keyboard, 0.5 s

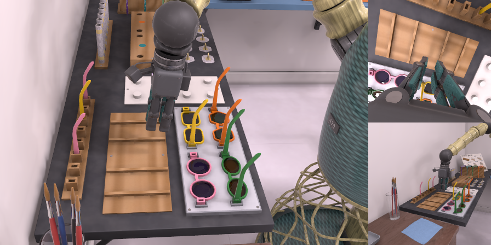R -26 546 684, -13 99 -1, -9 0 100, 20. Camera 640, 4 63 78, 100 -6 0

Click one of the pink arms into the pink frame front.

> a106 f8 s37
